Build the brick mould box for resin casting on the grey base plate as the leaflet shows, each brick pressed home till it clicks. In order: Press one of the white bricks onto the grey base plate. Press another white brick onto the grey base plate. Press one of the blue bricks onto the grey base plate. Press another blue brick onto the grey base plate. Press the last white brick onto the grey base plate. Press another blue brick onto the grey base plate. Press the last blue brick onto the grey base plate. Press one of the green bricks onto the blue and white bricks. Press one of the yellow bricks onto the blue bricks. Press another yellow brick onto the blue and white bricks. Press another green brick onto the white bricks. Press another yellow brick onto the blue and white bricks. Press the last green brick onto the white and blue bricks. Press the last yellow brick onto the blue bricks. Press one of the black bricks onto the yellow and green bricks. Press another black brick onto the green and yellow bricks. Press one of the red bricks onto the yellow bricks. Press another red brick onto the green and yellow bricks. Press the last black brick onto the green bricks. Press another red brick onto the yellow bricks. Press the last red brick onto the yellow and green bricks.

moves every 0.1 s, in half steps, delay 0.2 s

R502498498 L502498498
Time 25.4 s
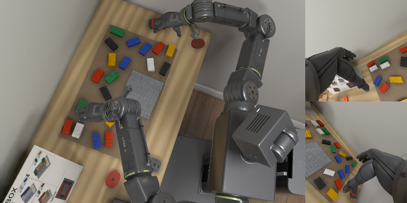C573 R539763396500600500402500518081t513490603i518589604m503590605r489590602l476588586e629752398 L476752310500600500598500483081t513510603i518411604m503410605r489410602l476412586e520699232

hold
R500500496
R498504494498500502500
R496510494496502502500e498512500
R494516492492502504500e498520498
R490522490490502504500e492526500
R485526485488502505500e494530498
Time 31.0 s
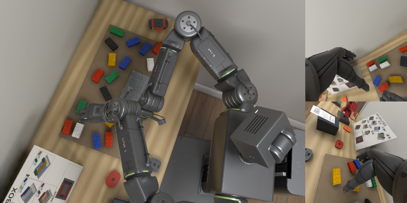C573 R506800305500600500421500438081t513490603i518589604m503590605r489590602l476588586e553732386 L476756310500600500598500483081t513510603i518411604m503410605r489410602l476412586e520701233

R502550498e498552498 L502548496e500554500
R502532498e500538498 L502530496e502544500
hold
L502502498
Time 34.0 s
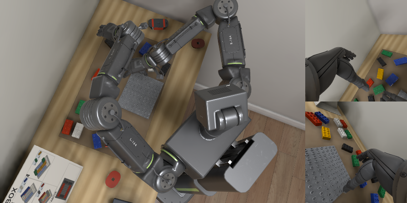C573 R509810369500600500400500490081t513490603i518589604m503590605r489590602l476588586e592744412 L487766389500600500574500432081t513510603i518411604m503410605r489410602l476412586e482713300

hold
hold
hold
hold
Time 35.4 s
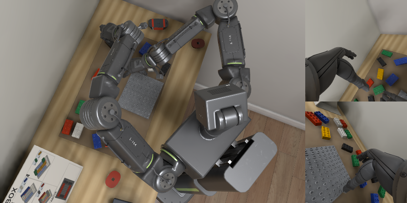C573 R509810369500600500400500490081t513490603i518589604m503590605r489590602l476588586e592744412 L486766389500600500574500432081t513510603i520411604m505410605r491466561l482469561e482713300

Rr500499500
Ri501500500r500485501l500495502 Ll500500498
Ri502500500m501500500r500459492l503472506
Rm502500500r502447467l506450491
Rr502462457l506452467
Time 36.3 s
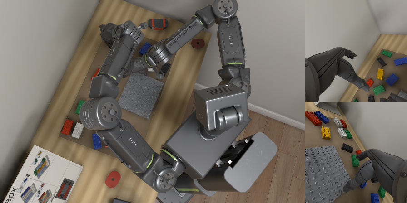C573 R509810369500600500400500490081t513490603i520589604m505590605r491534562l482531561e592744412 L486766389500600500574500432081t513511603i520411604m505410605r491466556l482468551e482713300

R515498515t500507501i500490501m500492500 L495498484500512500500t500493501i500511501m500508500
R534498534t500511501i500486501m500488500 L490498467500524500500t500489501i500514501m500512500
R559500561t500512501i500488500m500488500 L482498453500536500500t500488501i500512500m500512500
R578502580t500512500i500496500m500489500 L477498443500544500500t500488500i500504500m500511500
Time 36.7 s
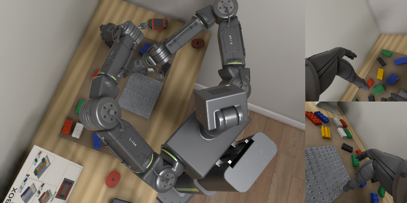C573 R510810370500600500400500490081t513492604i520584605m505587605r492533556l482533551e593744412 L486766389500600500573500431081t513508604i520417605m505413605r491466556l482468551e481713299

R584524588t500505500i500496500m500495500e619522492 L475498439500548500500t500495500i500504500m500505500
R578552582t500504500m500496500e599534489 L475500437500550500500t500496500m500504500
R557570559t500508500i500495500m500496500r500500499e564532493 L475500437500550498500t500492500i500505500m500504500r500500499l500499499
R534570534t500501500i500499500m500498500e530536497 L473500439500552498500t500499500i500501500m500502500r501500500
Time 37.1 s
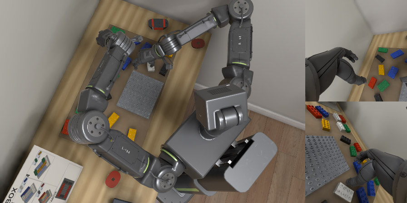C573 R521811382500600500400500490055t513506605i520574606m505573605r492533556l482533550e611747412 L483766381500600500555500416055t513494605i520427606m505427605r491466556l482468551e473715288

R515550515t500508500i500496500m500496500 L473500439500552498500t500493500i500503500m500504500
R506528504t500498500i500501500m500501500 L473504437500552500500t500502500i500498500m500499500r500500501
Rm500501500 L475506437500550500500
L477510439500550500500e471544439
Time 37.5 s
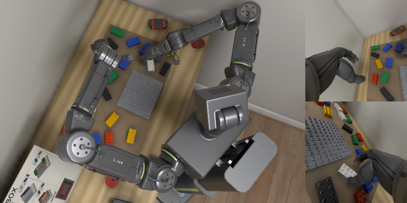C573 R528822390500600500400500490048t513510605i520570606m505570605r492533555l482533550e619752411 L479766371500600500528500404048t513491605i520430606m505430605r492466555l482467550e464720275

L477516441500550500500e475544443
L477520441500552500500
L477524443500552500500
L477528445498552500500
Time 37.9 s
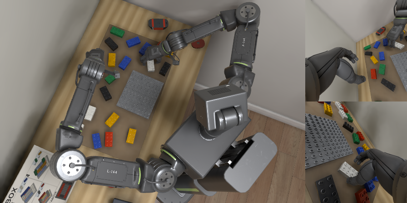C573 R528824390500600500400500490050t513508605i520571606m505571605r492533555l482533550e619753411 L474768361500600500499500400050t513492605i520429606m505429605r492466556l482467550e459728264

L478532447498550500500
L480534449500550500500
L480538451500550500500
L482542453500552500500
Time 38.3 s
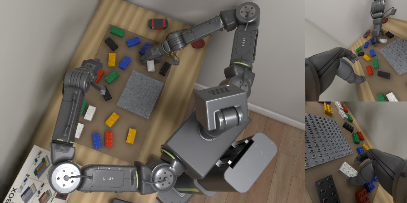C573 R528824390500600500400500490050t513508605i520571606m505571605r492533555l482533550e619753411 L470773351500600500469500405051t513492605i520429606m505429605r492466556l482467550e456736256

L482544455500552500500
L484548457500552500500e494534496
L486550459500550500500e496526498
L486552463498550500500
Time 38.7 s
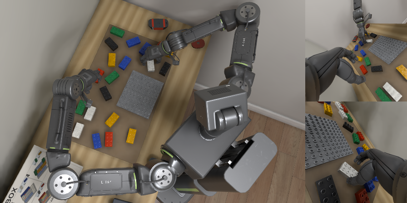C573 R528824390500600500400500490050t513508605i520571606m505571605r492533555l482533550e619753411 L467779344500600500443500418051t513492605i520429606m505429605r492466556l482467550e454744252

L488552465498550500500
L488552467500552500500e497520512
L489556469500552500500e497512520
L491558474500552500500e499498524
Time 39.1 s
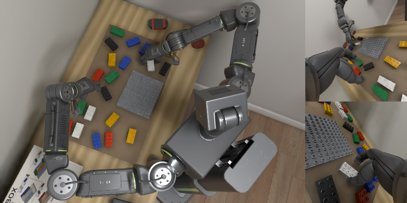C573 R528824390500600500400500490050t513508605i520571606m505571605r492533555l482533550e619753411 L465788337500600500422500438051t513492605i520429606m505429605r492466556l482467550e453749252

L493558476500550500500e499492532
L493558478500550500500e500486534
L493558480500550500500e500488542
L493560482500550502500e502488544
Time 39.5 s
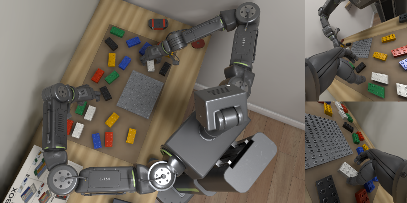C573 R528824390500600500400500490050t513508605i520571606m505571605r492533555l482533550e619753411 L463798333501600500407501464051t513492605i520429606m505429605r492466556l482467550e453749255

L495562484500550502500e504486552
L497562486500552502500e507480556
L497562488500552500500e509482564
L498560492500550500500e513480571
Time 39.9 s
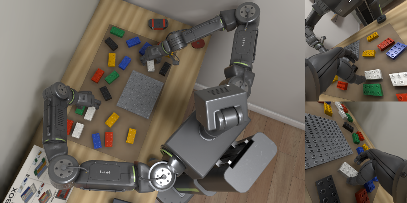C573 R528824390500600500400500490050t513508605i520571606m505571605r492533555l482533550e619753411 L462808330500600500400500492051t513492605i520429606m505429605r492466556l482467550e453747261

L498558494500546500500e513490569
L500550496500540502500e513492559
L500534496500528502500e508502540
Le505500522
